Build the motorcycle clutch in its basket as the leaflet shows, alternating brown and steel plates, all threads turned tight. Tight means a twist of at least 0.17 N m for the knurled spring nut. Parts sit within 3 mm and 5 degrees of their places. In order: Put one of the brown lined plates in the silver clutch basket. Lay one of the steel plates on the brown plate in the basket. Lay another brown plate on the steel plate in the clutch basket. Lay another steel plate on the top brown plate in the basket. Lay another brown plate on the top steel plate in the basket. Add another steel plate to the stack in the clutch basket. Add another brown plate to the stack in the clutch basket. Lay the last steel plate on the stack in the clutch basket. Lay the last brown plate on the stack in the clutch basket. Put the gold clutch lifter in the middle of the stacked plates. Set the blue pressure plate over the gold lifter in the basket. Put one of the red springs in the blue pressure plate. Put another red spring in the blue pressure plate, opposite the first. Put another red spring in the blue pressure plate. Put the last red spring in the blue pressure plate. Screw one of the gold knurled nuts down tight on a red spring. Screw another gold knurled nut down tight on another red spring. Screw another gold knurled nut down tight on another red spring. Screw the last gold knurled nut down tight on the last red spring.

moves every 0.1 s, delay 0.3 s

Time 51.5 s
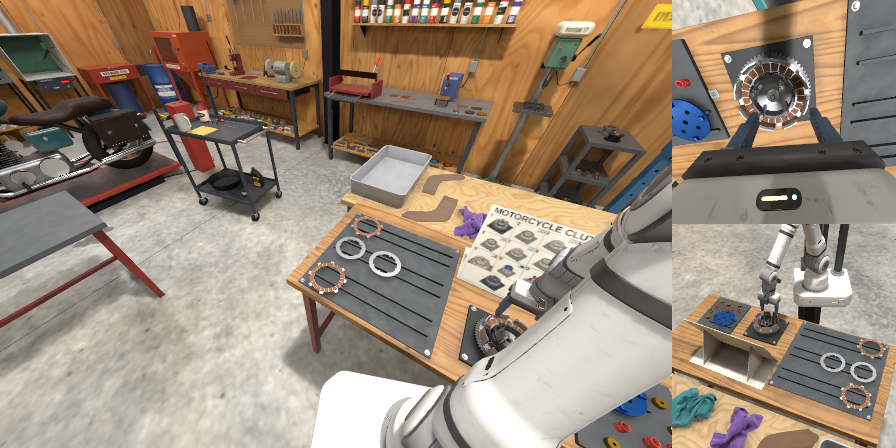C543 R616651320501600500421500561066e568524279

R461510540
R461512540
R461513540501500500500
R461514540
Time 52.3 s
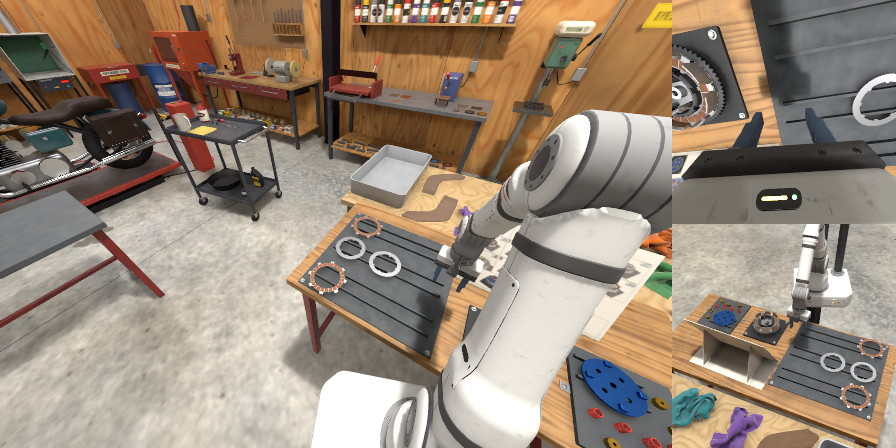C543 R581659355501600499420501560061e560529299

R461515540
R461514539
R462513538
R465513535
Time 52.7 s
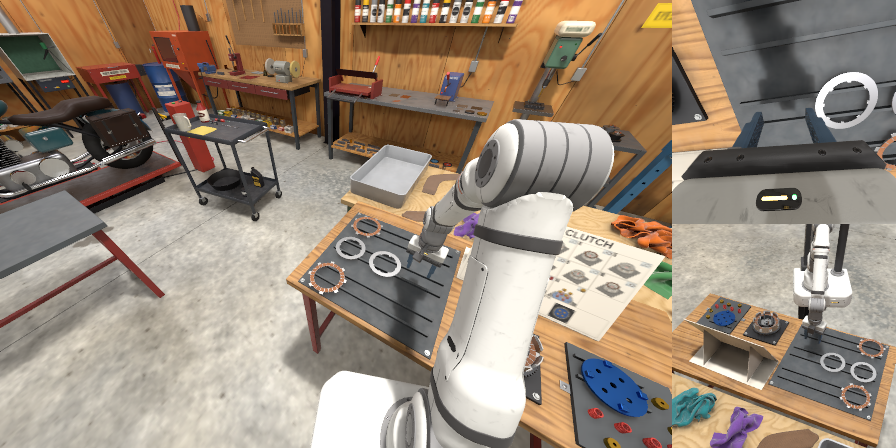C543 R567664369500600500419500559061e554536312

R472510528
R481507520501499500500
R491503510
R497501503
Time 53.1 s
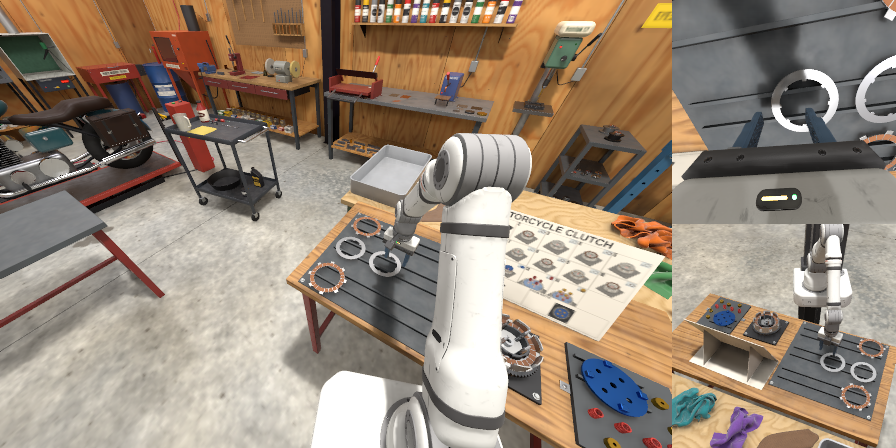C543 R552669384500600500419500559061e547543323

hold
hold
hold
R501507500
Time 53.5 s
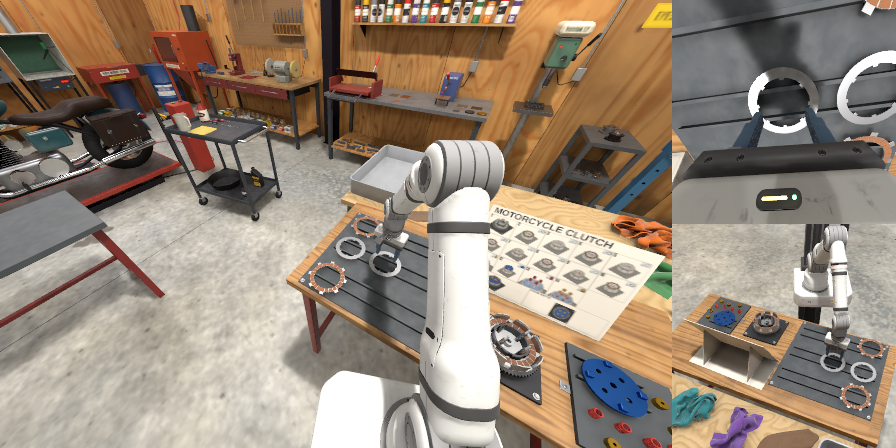C543 R548671388500600500419500559061e546545324

R501515500500501500500
R501521500
R501522500
R501519500
R500514500
